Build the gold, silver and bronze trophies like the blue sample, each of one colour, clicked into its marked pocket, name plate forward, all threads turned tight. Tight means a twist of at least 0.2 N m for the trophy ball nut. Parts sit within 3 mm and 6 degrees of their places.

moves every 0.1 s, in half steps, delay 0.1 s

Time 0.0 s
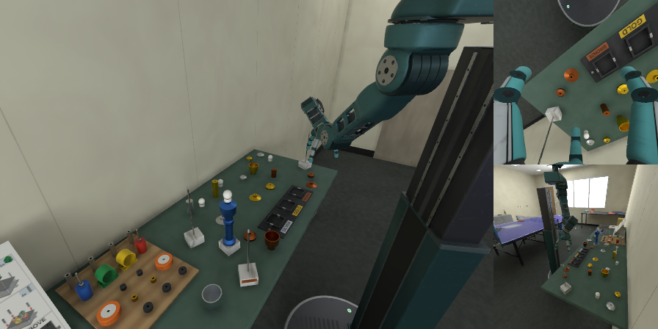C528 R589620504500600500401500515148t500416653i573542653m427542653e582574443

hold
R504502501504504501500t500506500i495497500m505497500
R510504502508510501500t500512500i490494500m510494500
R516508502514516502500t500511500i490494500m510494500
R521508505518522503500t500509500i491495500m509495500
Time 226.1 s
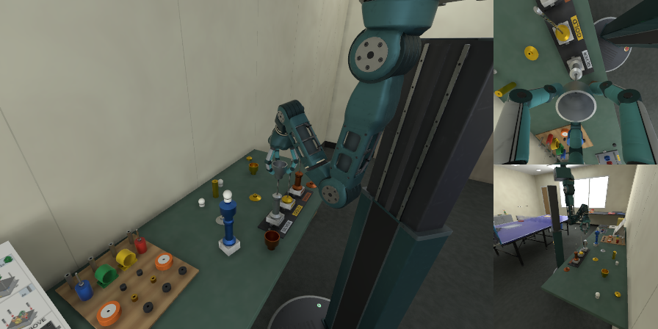C528 R532605439500600500511500401050t500467652i529517652m470517652e567589382

R500568500i484493494
R500572500i484493494
R500558500i484493494
R500540498i484493494
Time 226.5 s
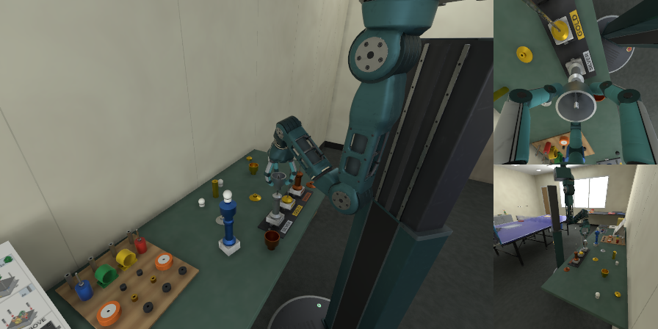C528 R532618439500600500511500401050t500467652i529517652m470517652e572589375

R500520500i484493494
Ri484493494
Ri484493494
Ri484493494
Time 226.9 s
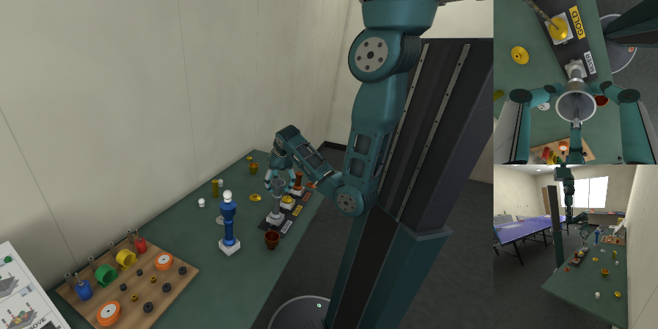C528 R532624439500600500511500401050t500467652i529517652m470517652e573589373

Rt500509497i488495496m512493495
Rt500503499i496498499m504497499
Rt500499500i501500500m499500500
Rt500499500
Rt500498500i501501500m499501500
Rt500498500i502501500m498501500
Rt500494500i505503500m495503500
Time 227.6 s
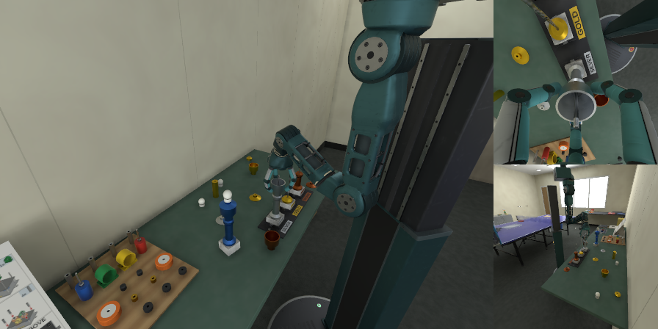C528 R532624439500600500511500401055t500465652i531518652m468518652e573589373

Rm496502500
hold
hold
R500496500
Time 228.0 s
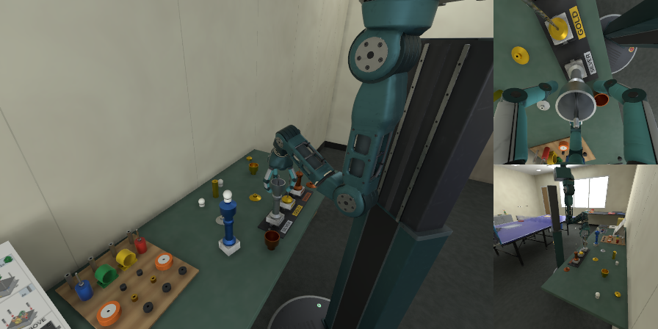C528 R532624439500600500511500401065t500459652i535520652m465520652e573589373

R500478500
R500454500
R500432500
R500424500
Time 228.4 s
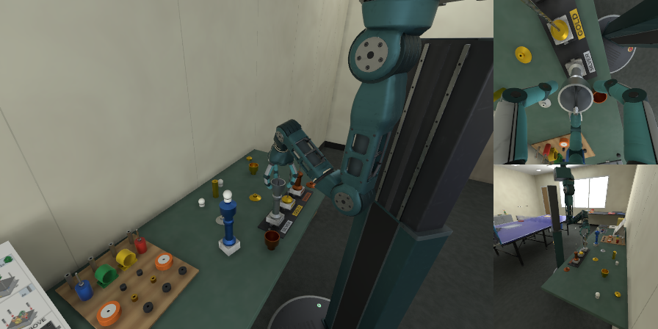C528 R532617439500600501511501401065t500459652i536521652m464521652e572589374

R498436498498498500500
R495452495
R480466485498492498500
R460478474498486498500
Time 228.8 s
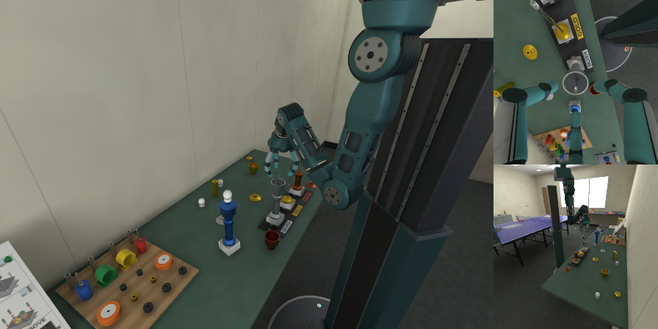C528 R532605438500600500513500401065t500459652i536521652m464521652e567589381

R436502472496482497500
R416524479496478497500
R410546494496476499500
R410562506498476500500
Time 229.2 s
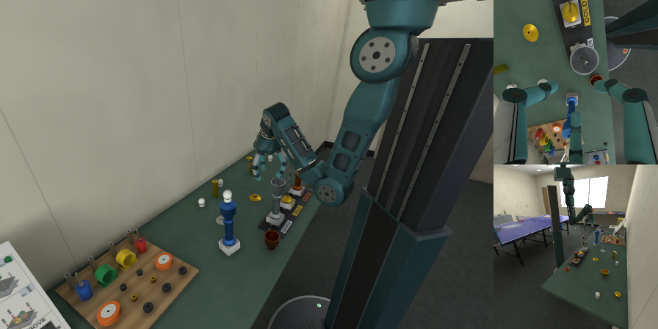C528 R517607433502600499527498404065t500459652i536521652m464521652e562589384

R417574515500476502500
R424578521500476502500
R430580522499476504500
R428582521501476504500
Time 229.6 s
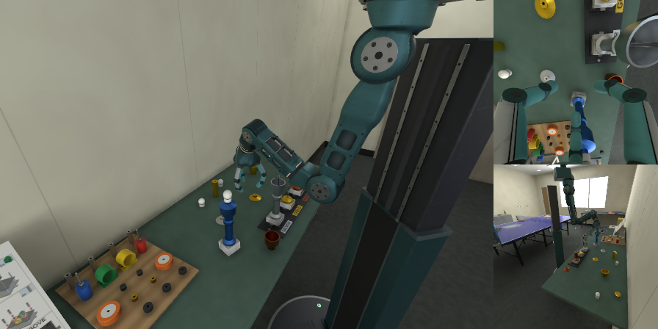C528 R501622436503600498543496410065t500459652i536521652m464521652e557588386

R430586522501476504500
R432586520501476504500
R434588518501476504500
R439586517503476505500
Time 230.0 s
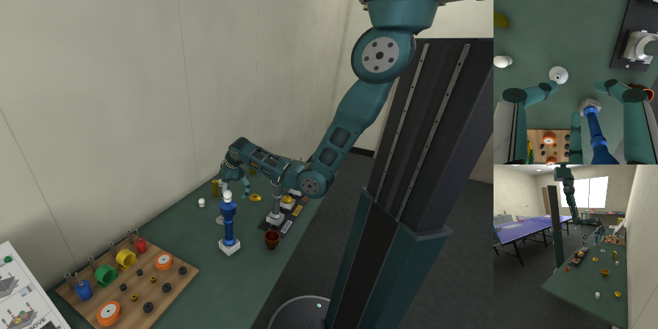C528 R486639440502600498558497419065t500459652i536521652m464521652e551586390

R450576512503478505500
R462562510501482504500
R481548507501490504500
R493536503
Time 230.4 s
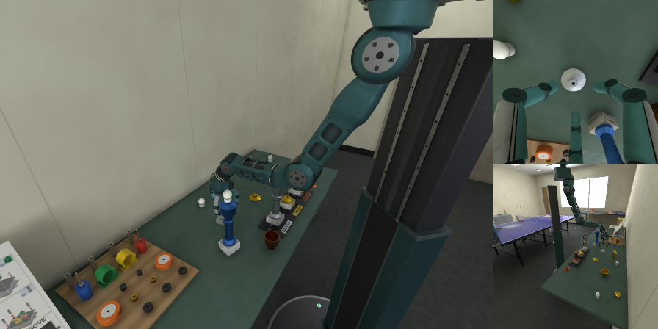C528 R476654443501600499569499428065t500459652i536521652m464521652e543583395

R500522500
R500510500
R502504500
hold
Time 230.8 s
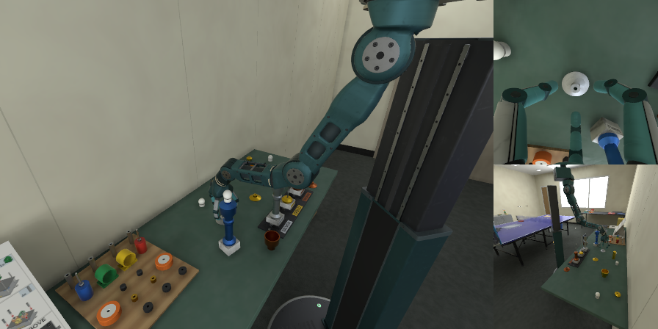C528 R476658443500600500570500428065t500459652i536521652m464521652e541582396

hold
R500500500
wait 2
R500516500t500505500i496498500m505497500
R498534500t500511500i491495500m509495500
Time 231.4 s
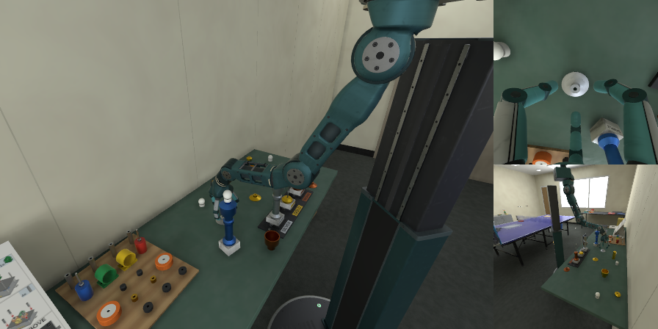C528 R476659443500600500570500428065t500459652i536520652m465520652e541582396

R498540502t500512500i490494500m510494500
R498532502t500512500i490494500m510494500
R500518500t500502500i498499500m502499500
Rt500506498i492495497m509495497
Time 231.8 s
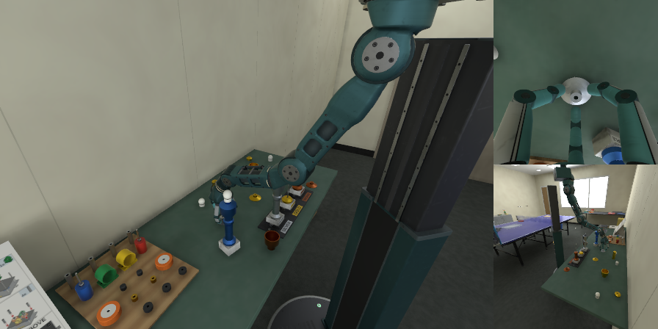C528 R476666443500600500570500428039t500473652i525514652m476514652e538580398

Rt500502500i497498500m503498500
Rt500503499i496498499m504498499
Rt500508498i491495497m509495497
Rt500503501i498499501m502499501
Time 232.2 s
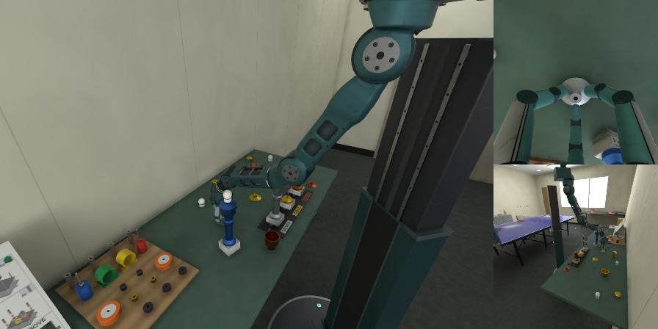C528 R476666443500600500570500428030t500476651i521512651m480512651e538580398

Rt500507502i495497502m505497502
Rt500507502i494497503m505497503
Rt500503498i496498498m505497498
Rt500508495i489494493m512493493
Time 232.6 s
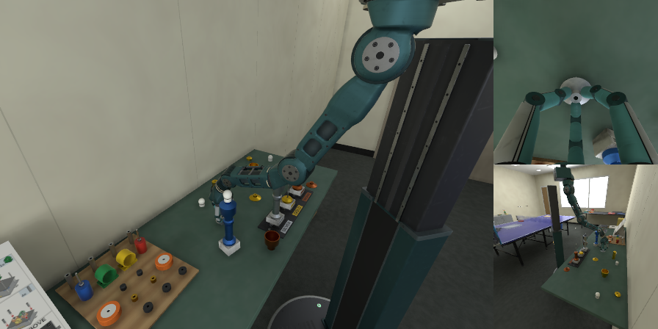C528 R475666443500600500570500428018t500483654i515509653m485509654e538580398

Rt500514492i483490489m517490489
Rt500514493
Ri485491491m515491491
R502498500
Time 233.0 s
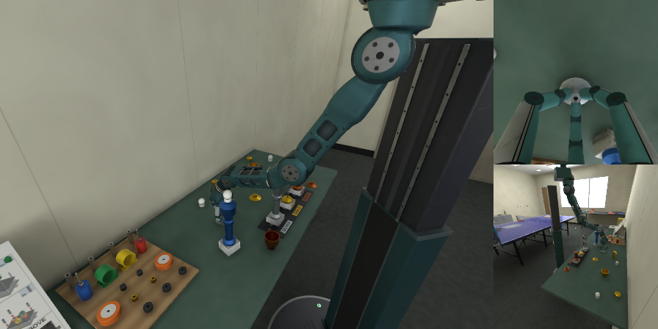C528 R476666443500600500570500428014t500484651i513508651m487507651e538580398

R504484501500502500500m515491491
R508466501500504500500m515491491
R520448499500510498500
R535434495498516498500
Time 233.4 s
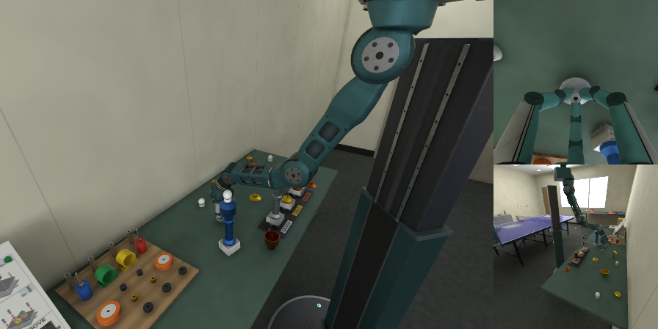C528 R477662443500600500568500427014t500484651i513508651m487507651e540582397

R548422491498520498500
R558414491498522500500
R562410489500522500500
R565412488500522498500i486490492m515490491
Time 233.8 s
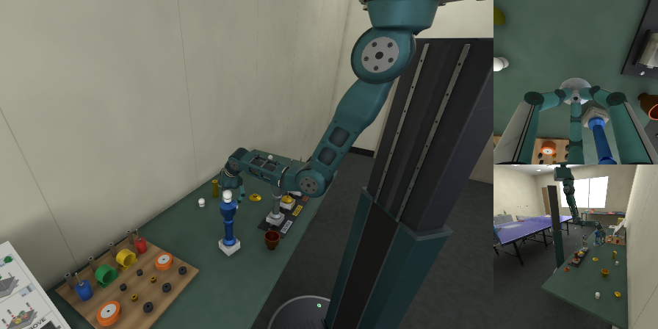C528 R487645441500600499557499418014t500484651i513508651m487507651e550586391

R565412488500522498500
R565414488498522498500i486490492m515490491
R565414488498524498500i486490492m515490491
R565414488500524498500i486490492m515490491
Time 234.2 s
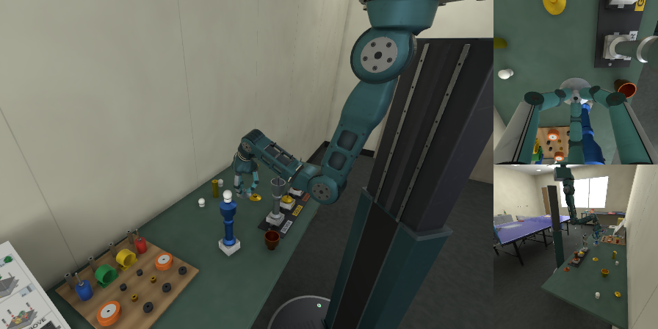C528 R501626439500600499543499410014t500484651i514508651m487507651e558588386

R567414486500522498500i486490492m514490491
R567416486500522498500i486490492m514490491
R569420486500524498500i486490491m514490491
R567430488500524500500i486490491m514490491
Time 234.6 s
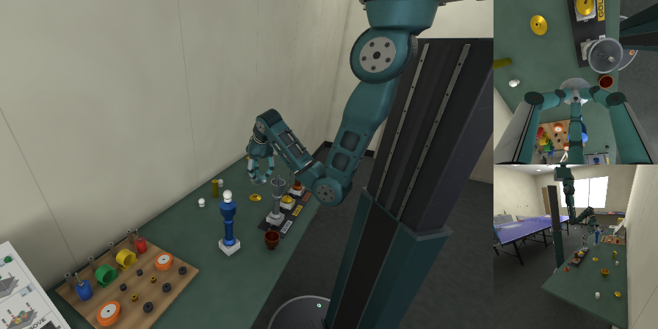C528 R515608436500600500527500404014t500484651i514508651m487507651e561589384

R558452491500522500500i486490491m514490491
R545476495498518498500i486490491m514490491
R527498498498512498500i486489491m514490491
R510512502i486489491m514489491
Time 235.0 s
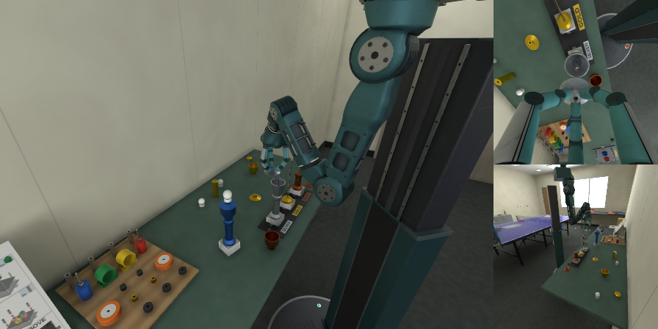C528 R526600434499600500513500401014t500484651i513508651m487507651e563589384

R502514500500502498500i486489491m514489491
R500508500i486489491m514489491
Ri487489491m514489491
Ri487489491m514489491
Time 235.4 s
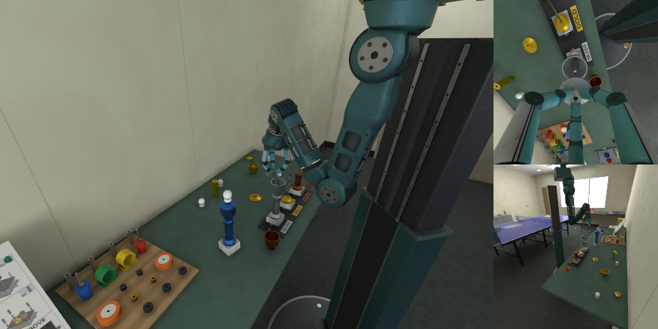C528 R526602434500600500512500401014t500484651i513508651m487507651e564589383

Ri487489491m514489491
Ri487489492m514489491
Ri487489492m514489491
Ri487489491m514489491
R504500503i487489491m514489491
R514504512498500502500i487489491m514489491
R525508520496500501500i487488491m514489491
R527510522496500499500i487488491m514489491
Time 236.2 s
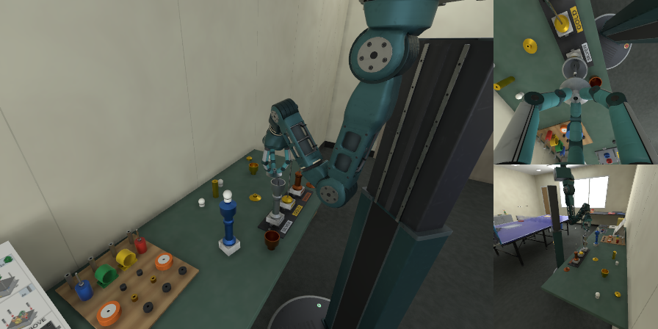C528 R528602435500600500512500401014t500484651i513508651m487507651e564589383

R523512520498500500500i487488491m514488491
R512514512i487488491m513488491
R505518505i487488491m513488491
R500518500i487488491m513488491
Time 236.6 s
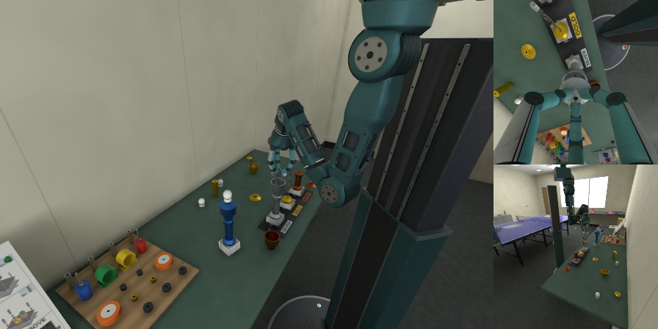C528 R532605439500600497512497401014t500484651i513508651m487507651e566589383

R500520498i487488491m513488491
R500522500i487488491m513488491
R500524500i487488491m513488491
R500524500i488488492m513488491
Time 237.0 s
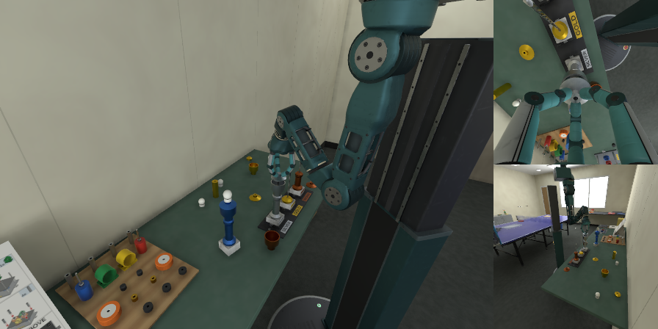C528 R532609439500600498512498401014t500484651i513508651m487507651e568589380

R500522500t500514493i488488492m513488491
R500514500i488488492m513488491
Ri488488491m513488491
Ri488488492m513488491
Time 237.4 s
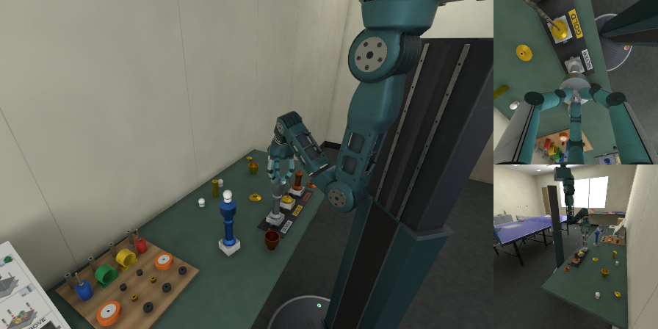C528 R532614439500600497512498401014t500484651i513508651m487507651e570589378

Ri488488492m513488491
Rt500510495i490491494m510491494
Rt500504498i497497498m503497498
Rt500499500i501500500m499500500
Rt500499500m499501500
Rt500498500i501501500m499501500
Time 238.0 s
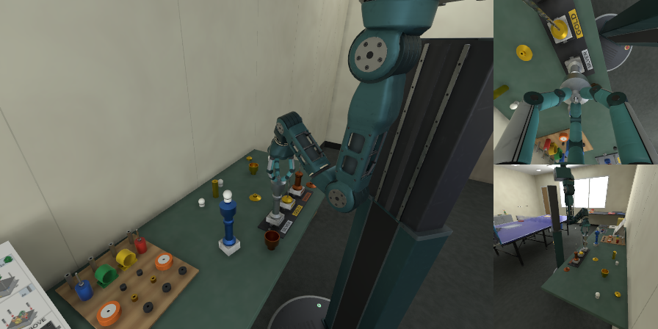C528 R532614439500600498512498401017t500483652i515509652m486508652e570589378

Rt500498500i502501500m498501500
Rt500494500i505503500m495503500
Rt500488500i510506500m489506500
Rt500484501i514508501m485509501
Rt500482501i517510501m483510501
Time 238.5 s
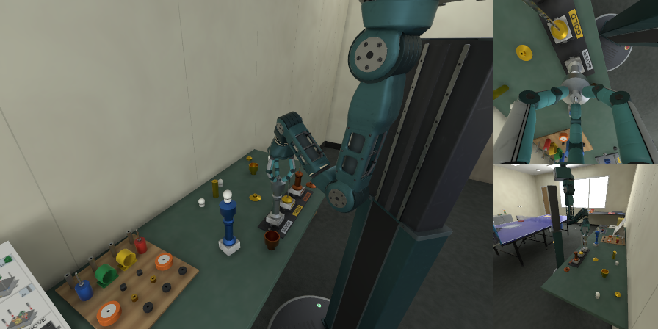C528 R532614439500600498512498401029t500476652i520511651m481511652e570589378

hold
Rt500493500
Rm497502500
hold
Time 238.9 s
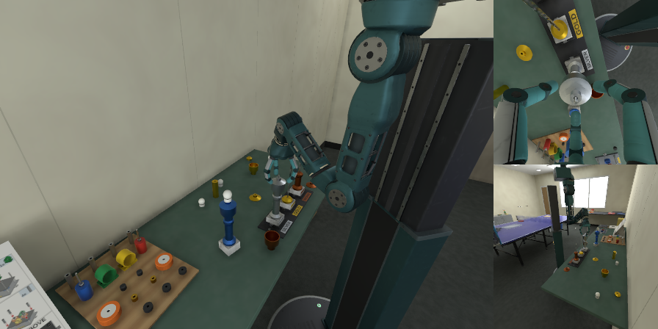C528 R532614439500600498512498401066t500459653i536521652m465520653e570589378

R500496500
R500480500
R500462500
R498458498
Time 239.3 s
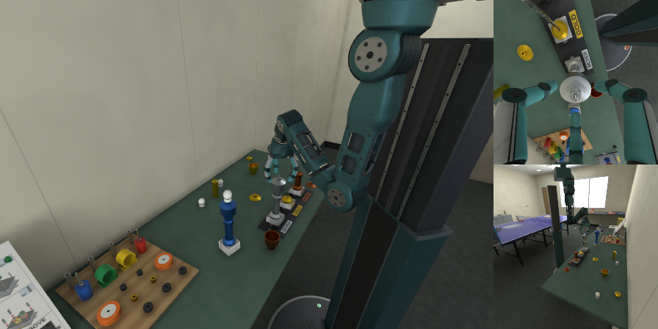C528 R532611439500600498512498401068t500458653i537521652m464521653e569589379

R495464493500502500500
R485472479502508500500
R473478463504514501500
R463488440506518501500
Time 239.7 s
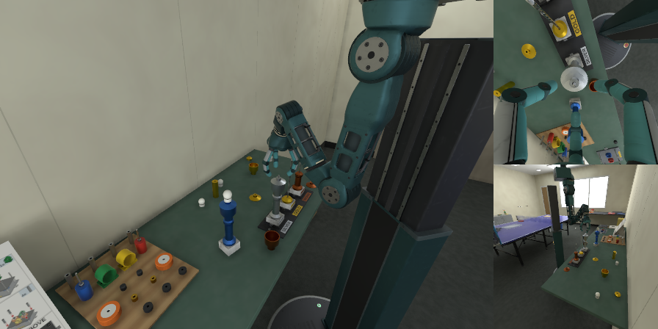C528 R530604436499600499508499400068t500458653i537521652m464521653e566589382

R457502423506522503500
R463522415504524503500
R470542416500524502500
R481564424498526500500
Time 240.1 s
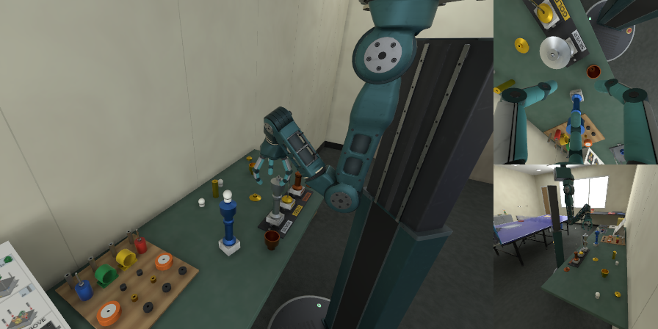C528 R522606420498600503492503400068t500458653i537521652m464521653e568589378

R490578434498528500500
R500588449498528500500
R508594463498530500500
R516598476498530500500
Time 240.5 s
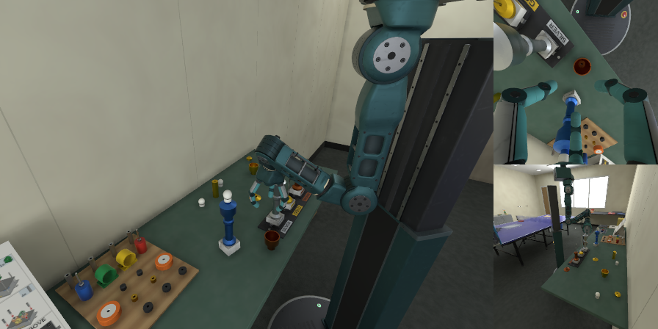C528 R521623408499600503472503404068t500458653i537521652m464521653e576589376

R520598489496530499500
R518590499496528501500
R516578502496524501500
R510558502498516502500
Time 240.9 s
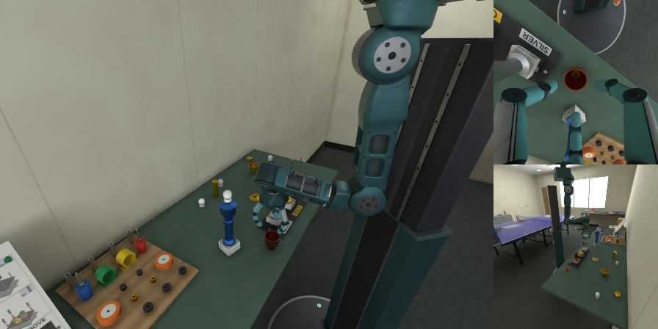C528 R525642405500600501453501412068t500458653i537521652m464521653e580589375

R504540501
R500522500
R500512500
hold
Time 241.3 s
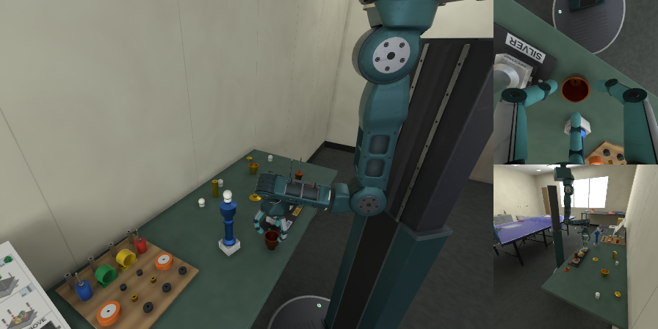C528 R526650405500600500449500414068t500458653i537521652m464521653e581589374

hold
hold
R500514500
R500530500
R498542500
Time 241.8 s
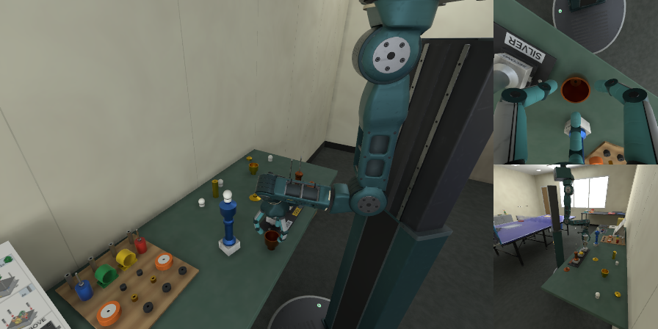C528 R526651406500600500449500414068t500458653i537521652m464521653e581589374

R498542502500500498500
R500536502
R500528500
R500516500
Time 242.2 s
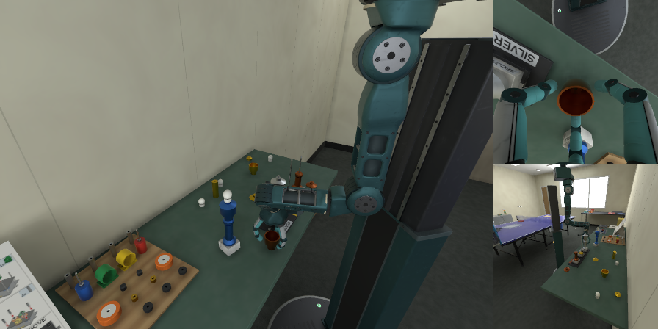C528 R525660406501600500449501414068t500458653i537521652m464521653e579589375

hold
R500500500
hold
Rt500503500i498499500m503498500
Rt500509500i493496500m507496500
